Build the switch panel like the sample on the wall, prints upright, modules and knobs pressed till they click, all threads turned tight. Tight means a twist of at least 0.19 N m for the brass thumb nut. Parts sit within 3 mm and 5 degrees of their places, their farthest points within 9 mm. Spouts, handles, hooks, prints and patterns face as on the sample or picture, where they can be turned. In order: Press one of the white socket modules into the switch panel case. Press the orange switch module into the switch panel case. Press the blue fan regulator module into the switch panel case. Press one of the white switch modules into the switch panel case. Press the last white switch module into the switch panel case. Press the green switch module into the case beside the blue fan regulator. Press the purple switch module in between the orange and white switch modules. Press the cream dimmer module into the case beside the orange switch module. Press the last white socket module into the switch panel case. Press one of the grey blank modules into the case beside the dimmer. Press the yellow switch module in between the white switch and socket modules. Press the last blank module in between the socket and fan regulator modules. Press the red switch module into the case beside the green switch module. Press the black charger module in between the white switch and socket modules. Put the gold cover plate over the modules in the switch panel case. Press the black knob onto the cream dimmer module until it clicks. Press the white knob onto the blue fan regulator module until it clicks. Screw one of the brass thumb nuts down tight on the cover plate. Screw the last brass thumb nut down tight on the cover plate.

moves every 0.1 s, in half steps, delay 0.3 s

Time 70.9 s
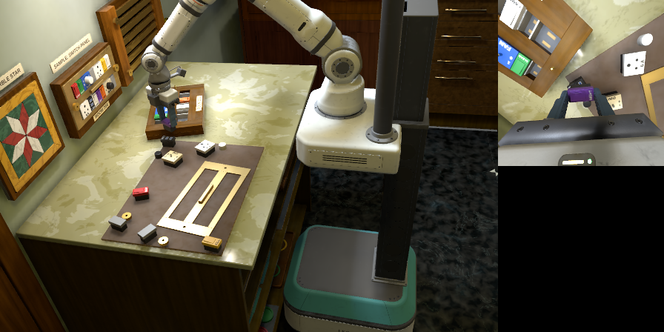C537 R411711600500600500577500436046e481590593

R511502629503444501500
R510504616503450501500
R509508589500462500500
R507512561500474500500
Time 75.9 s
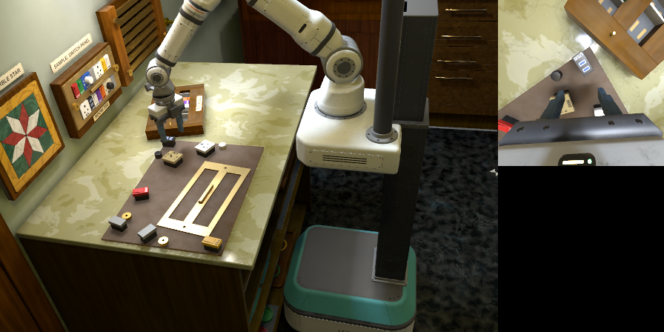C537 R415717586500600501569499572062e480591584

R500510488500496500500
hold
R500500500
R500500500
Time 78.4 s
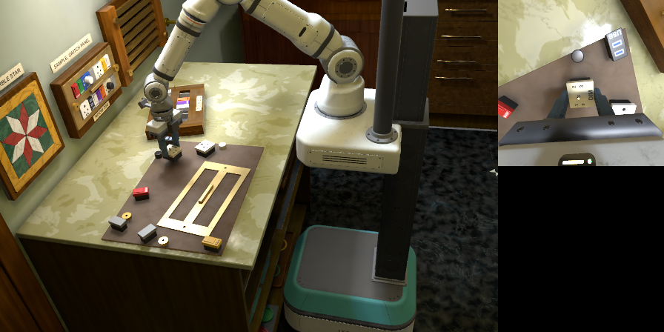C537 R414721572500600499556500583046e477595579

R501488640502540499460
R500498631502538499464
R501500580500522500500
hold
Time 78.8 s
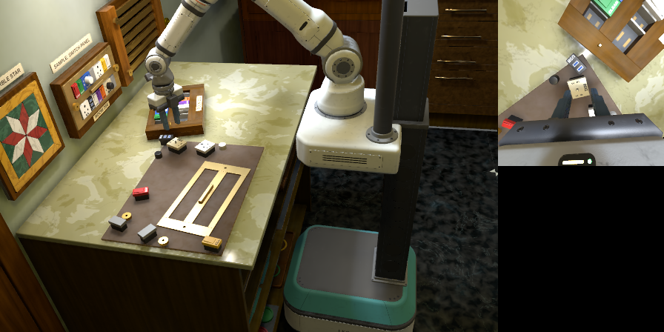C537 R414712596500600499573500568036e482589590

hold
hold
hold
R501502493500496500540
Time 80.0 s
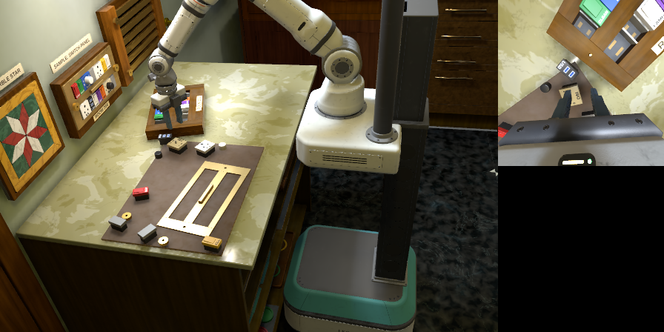C537 R415716596500600500568500574040e481590593

R500510491
hold
hold
hold
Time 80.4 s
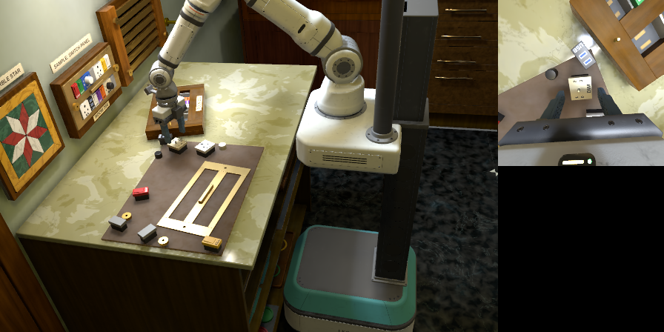C537 R416721588500600500557500582061e479592588

R503504501
R503512501
R502524499
R499530498
R500526500
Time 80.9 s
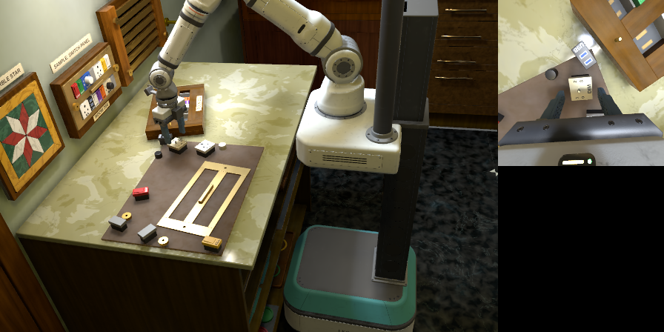C537 R416721588500600500558500582061e478593588

R500518500500500500460
R500508500500500500460
R500502500500500500460
R502498499500500500460
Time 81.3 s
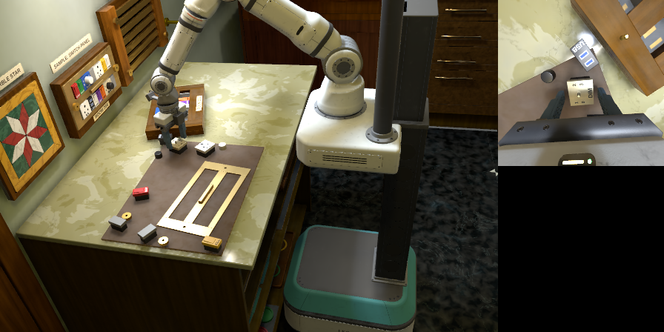C537 R416727588500600500558500582061e476596588

R502498499500500500460
R500498500500500500490
R500498500500500500490
R501490502500500500490
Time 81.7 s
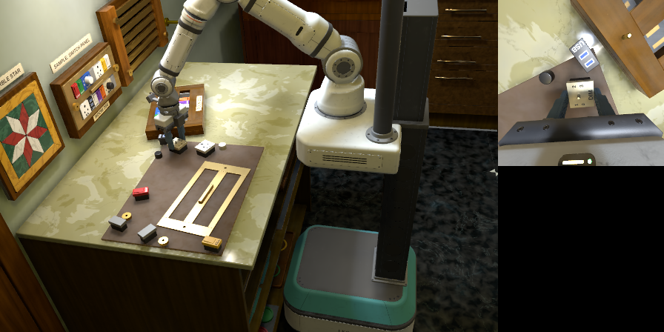C537 R416728588500600500558500582046e475596588

R501478506500502500500
R499454523500508500500
R500436544500516500500
R498432574500524500500
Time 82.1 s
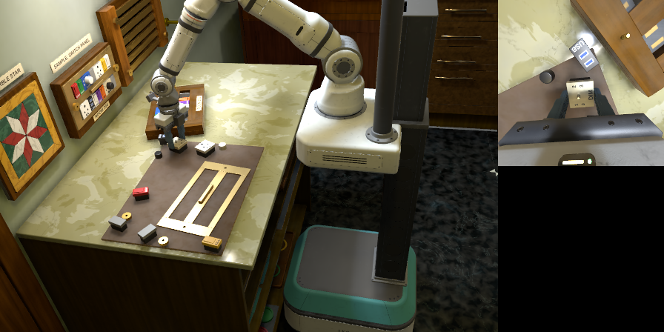C537 R416727588500600500558500582046e476596588

R500442601500532500500
R498464623500540500500
R498484634500546500500
R498498639500548500500
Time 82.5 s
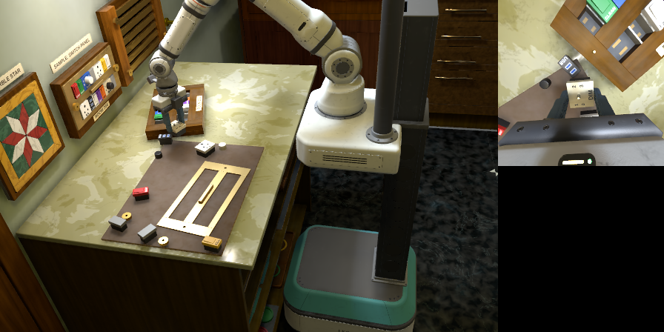C537 R416716597500600500566500575046e481590592

R496500640500546500500
R498500639502546499500
R497500637503546501500
R498502630503542501500
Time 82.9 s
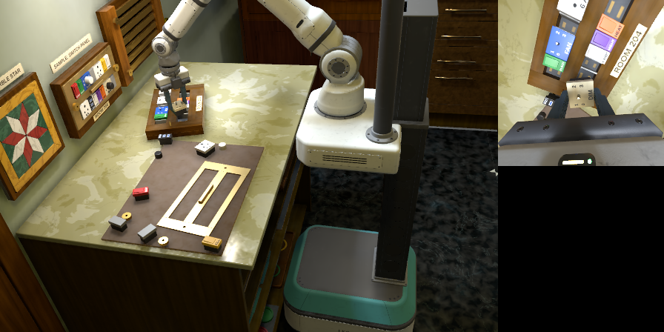C537 R415711627500600499588501548046e483591606

R499504616500538500500
R499508588500530500500
R499512558503520501500
R499510531503510501500
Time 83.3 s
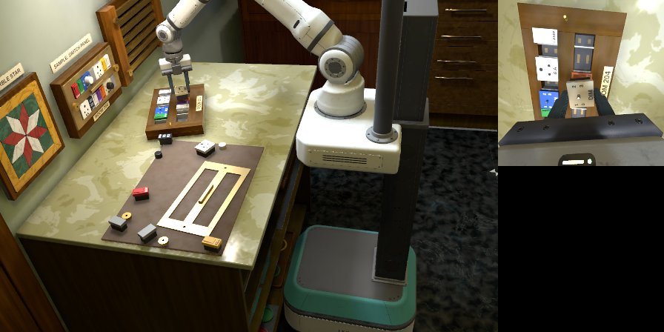C537 R415712652500600499598500521046e483597620

R500506512500504500500
hold
R500500500500500500500
hold
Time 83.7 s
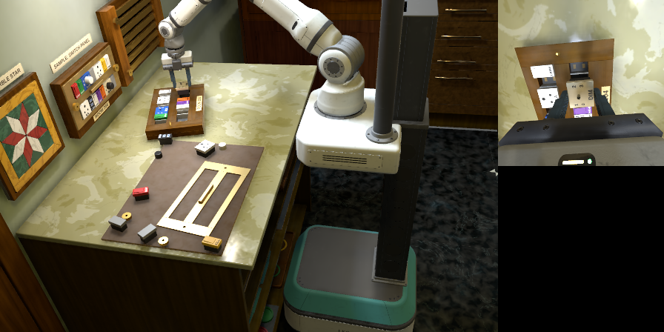C537 R414714666500600500600500505046e482603627

hold
R499506498
R499512498
R499518498
R500520500
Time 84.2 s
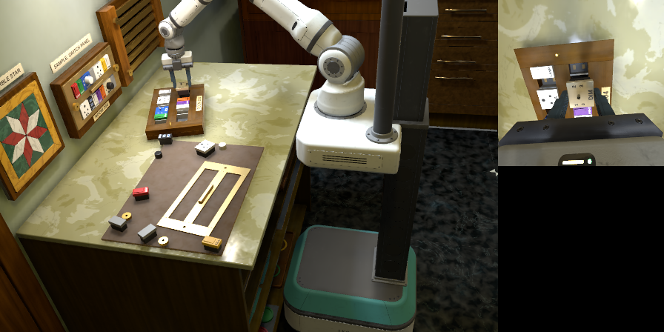C537 R414714666500600500600500505046e482603628

R500522500
R500520500
R500520500
R500520500
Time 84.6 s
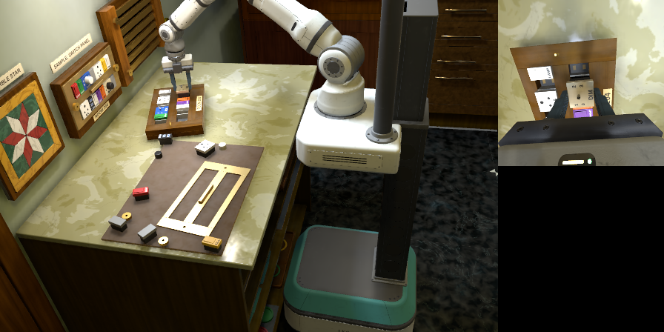C537 R414717666500600500600500505046e481605628

R500522500
R500526500
R500530500
R500530500
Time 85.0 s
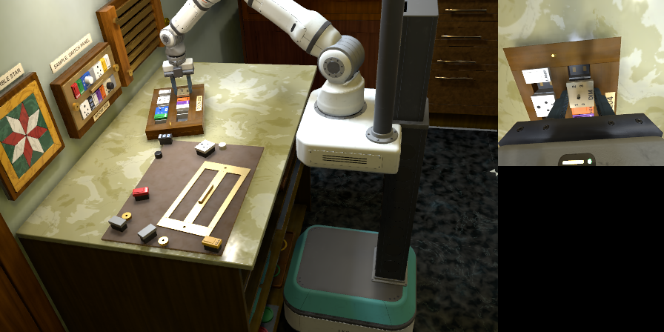C537 R414721666500600500600500505046e480607629

R500534500
R500534500
R500528500500500500500
hold
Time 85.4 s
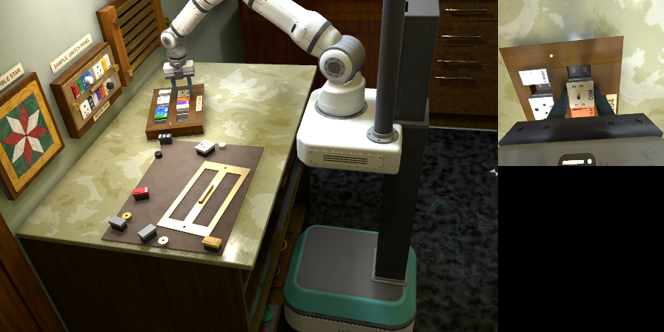C537 R414723666499600500600501505046e479609630

hold
R500514500
R500502500500500500512
R499500498
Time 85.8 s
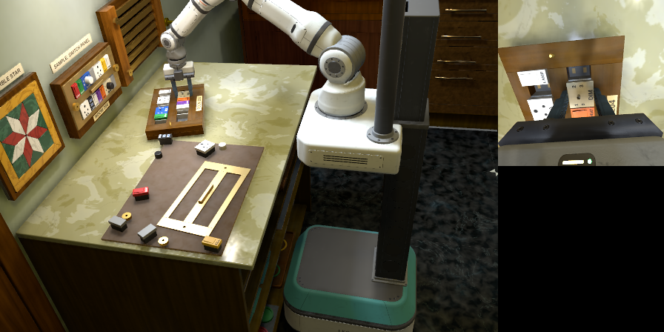C537 R414724666500600500600500505046e478609630

hold
hold
R500498500
hold
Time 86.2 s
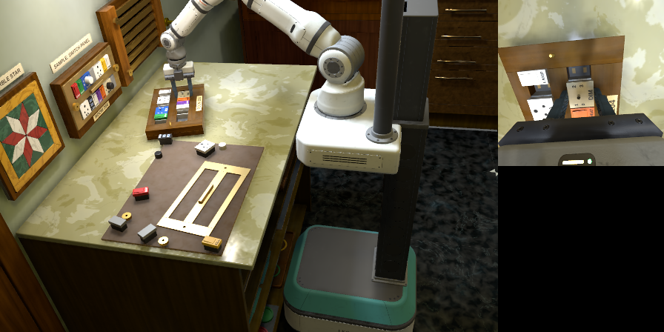C537 R414724666500600500600500505047e479609629

R502496499
R504490495500502500500
R507480487500504500500
R512470464500508500500
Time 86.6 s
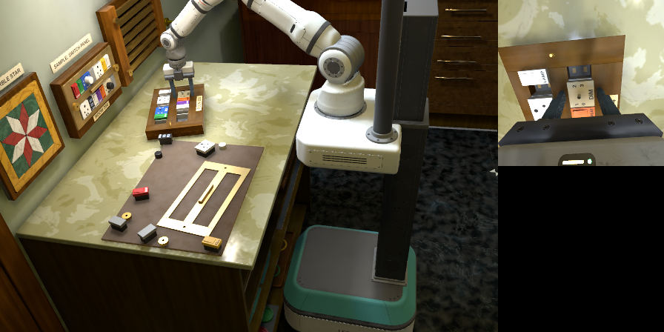C537 R414724666500600500600500505058e479609629

R519466436500514500500
R530474403500522500500
R538490380500530500504
R542500366500534500500
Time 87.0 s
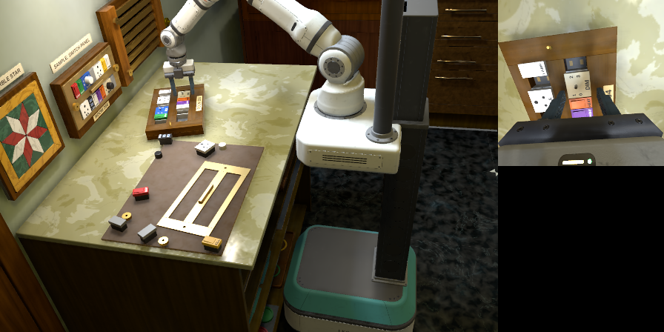C537 R415721663500600500600500502058e480605627

R543500361500534500500
R545500360498534501500
R544500358497534499500
R544500358497534499500
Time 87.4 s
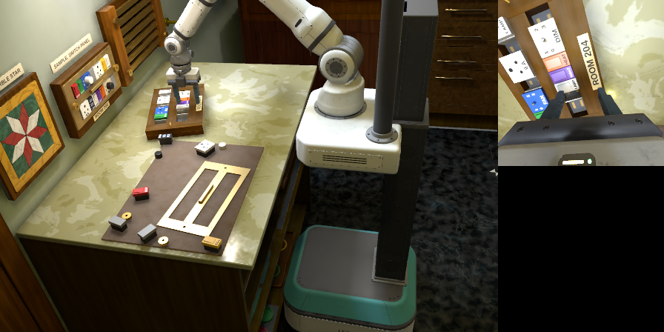C537 R422717640500600501598501482062e484593614

R543500361499534498500
R542504366500532500500
R537508378498530501500
R528514404498524501500
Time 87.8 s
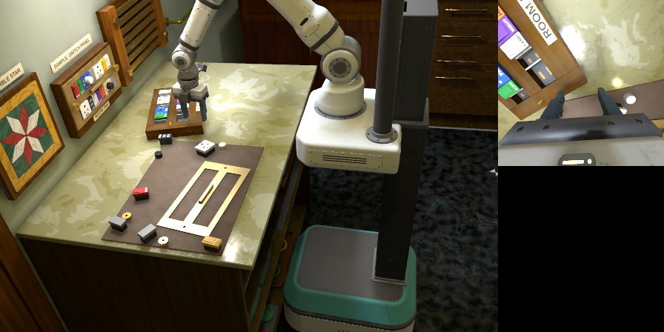C537 R433717607500600501590500456062e488585599

R520518434497516499500
R512516464497508499500
R503510485497504499500
R501504497
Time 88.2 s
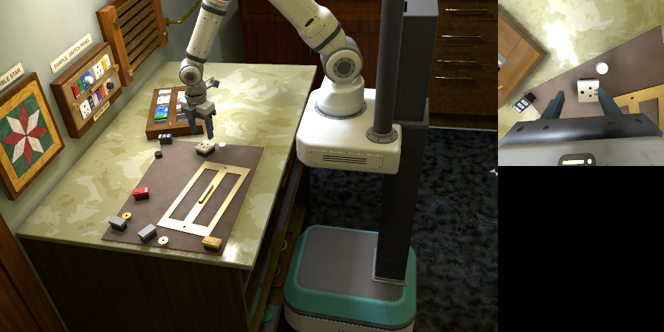C537 R440719584499600501580501440062e490581586

R500502500500500500500
hold
hold
R500504500
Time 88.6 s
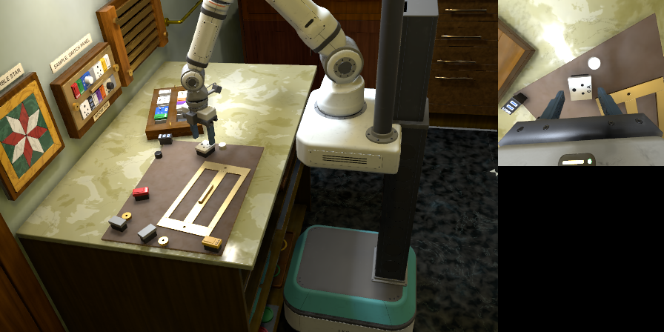C537 R441721581500600500578500437062e489582583

R499510503
R498520501
R500528500
R500526500
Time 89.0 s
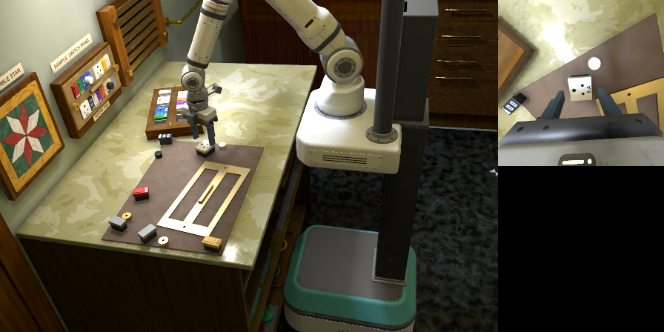C537 R441722581500600500578500438062e489583583

R500516500500500500460
R500506500500500500460
R500502500500500500460
R500500500500500500460
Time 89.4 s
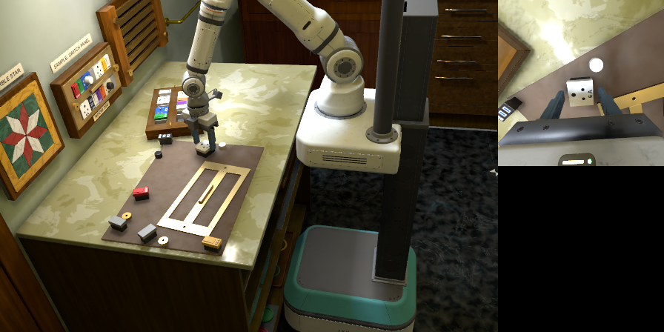C537 R441727581500600500578500438062e486586583

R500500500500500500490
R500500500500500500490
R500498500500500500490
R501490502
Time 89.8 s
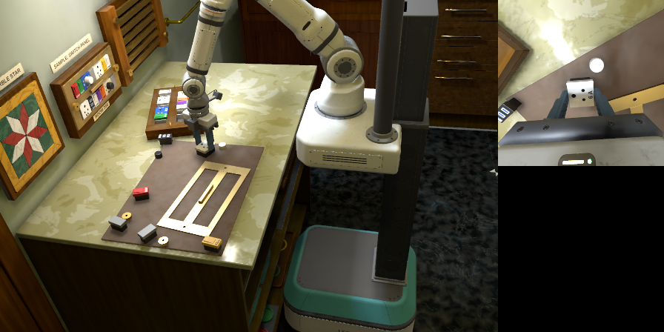C537 R441727581500600500578500438046e485586583

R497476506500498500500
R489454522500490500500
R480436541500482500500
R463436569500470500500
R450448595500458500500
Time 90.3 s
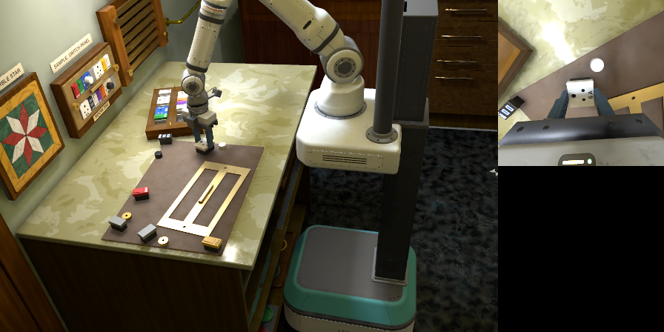C537 R441725581500600500578500438046e486585584

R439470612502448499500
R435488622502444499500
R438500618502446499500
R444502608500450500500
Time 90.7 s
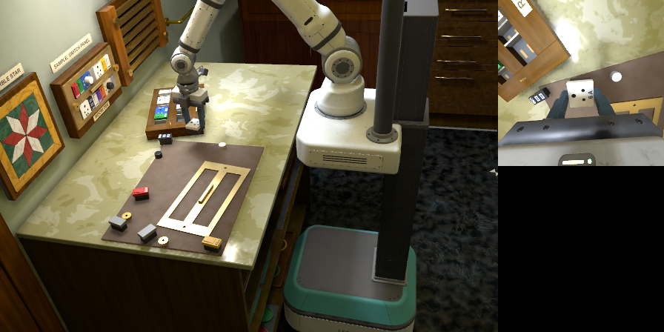C537 R432712597500600499591500460047e491581591

R458506584501462502500
R471508558501474502500
R484508529503486501500
R494506510500494500500
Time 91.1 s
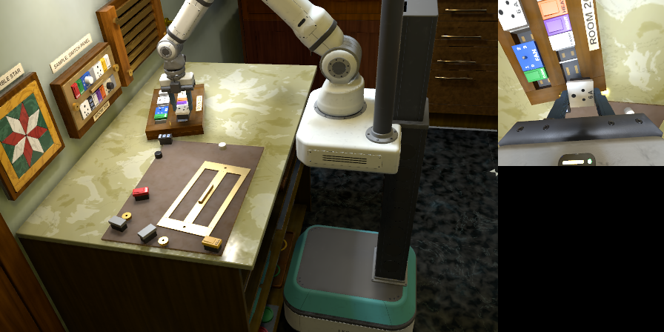C537 R419712621501600499600499496046e485588603

R498504501500498500500
hold
hold
hold
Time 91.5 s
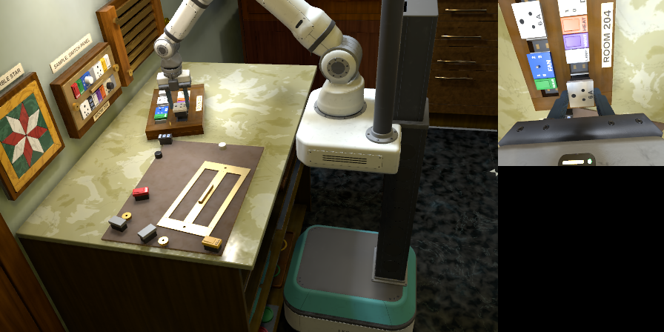C537 R416714626500600500600500505046e483592607

R502506499
R501512497501500502500
R499520498
R499522498
R500522500
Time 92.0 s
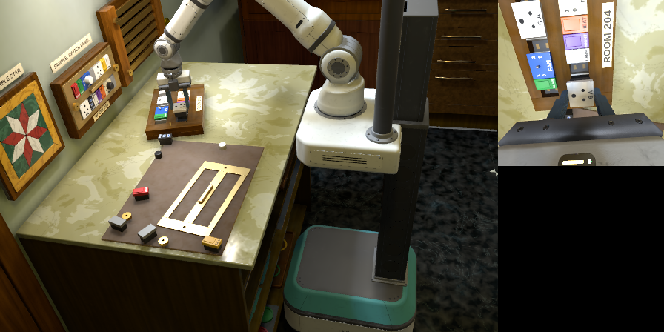C537 R416714626500600500600500505046e482592607

R500518500
R502518499
R502526499
R501524497
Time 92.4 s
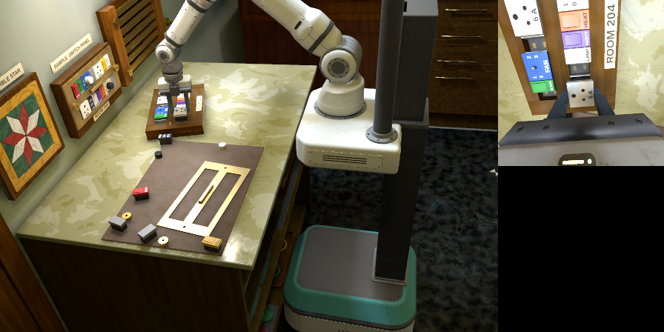C537 R416719626500600500600500505046e480594608

R501528497
R501526497
R501534497
R499536498
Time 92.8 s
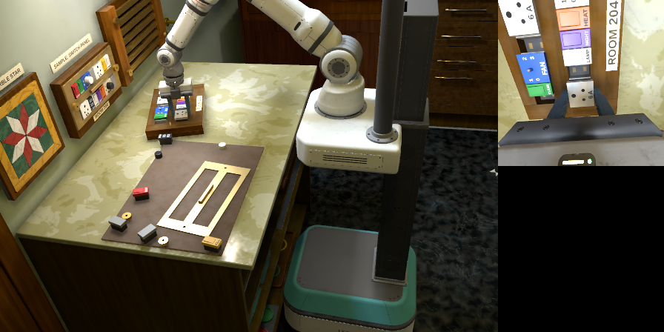C537 R416722626499600501600501505046e479596608

R499536498
hold
hold
R501516497
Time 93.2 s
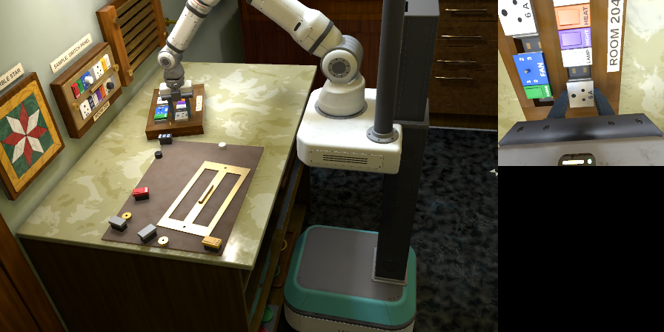C537 R416724626499600501600501505046e478597608

R501502497499500498512
R502498499
hold
hold
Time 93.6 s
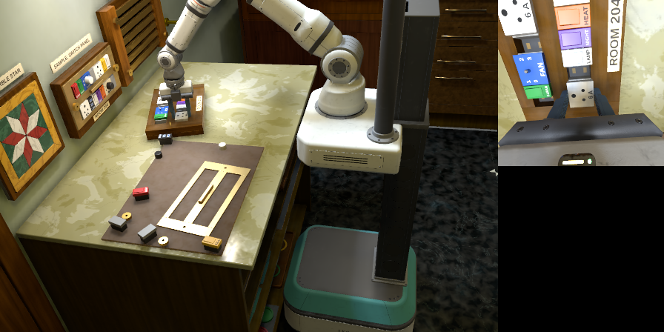C537 R416724626499600501600501505046e478597608

R499498498
R500490491500498500500
R500482479500496500500
R498470455500492500500
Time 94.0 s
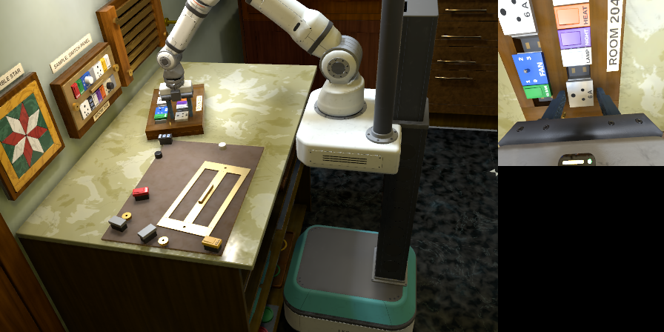C537 R416724626500600501600500505058e478597608

R496468429500488500500
R495476397500484500500
R493488378498482501504
R490498365498480501500
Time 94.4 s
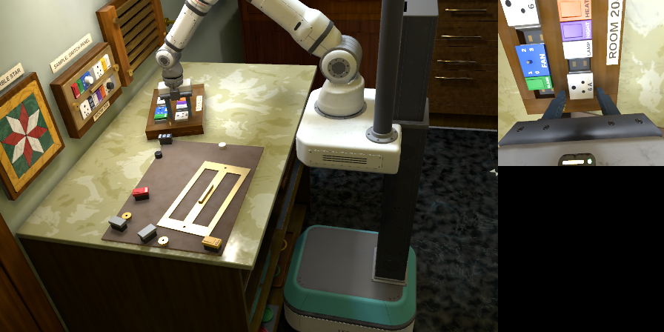C537 R416721623500600501600500507058e480594605

R491500363500478500500
R493500362500478500500
R493500362500478500500
R491500363498478501500
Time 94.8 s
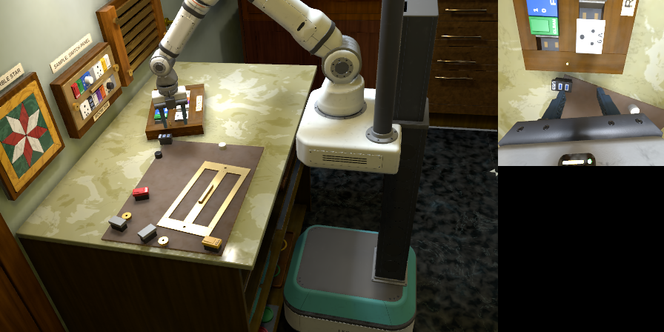C537 R415717602500600500598500518058e480591593

R491500363497478499500
R491500363499480498500
R493502362500480500500
R492500360498478501500
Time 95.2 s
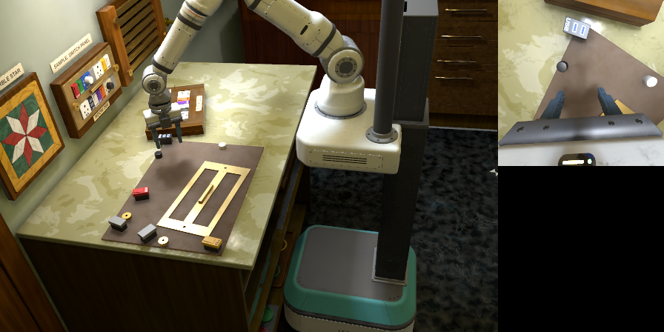C537 R413717569499600501593500536062e480592577

R493500362498478501500
R491500363500478500500
R491502363500478500500
R491500363498478501500
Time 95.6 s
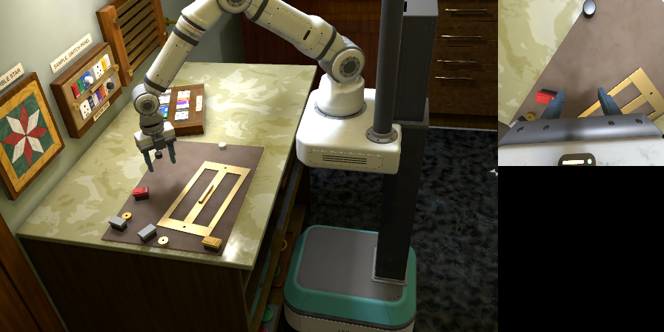C537 R412717540500600501587500549062e479596562

R492500364498480501500
R493504373500482500500
R493510387500482500500
R493516414498486501500
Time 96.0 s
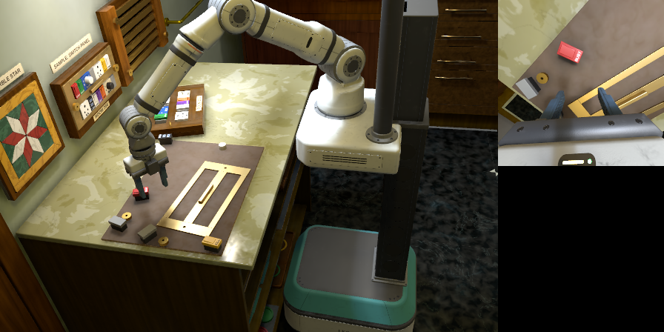C537 R411717512500600501578500563062e478605547

R495518443497492499500
R497516470497496499500
R499510487
hold
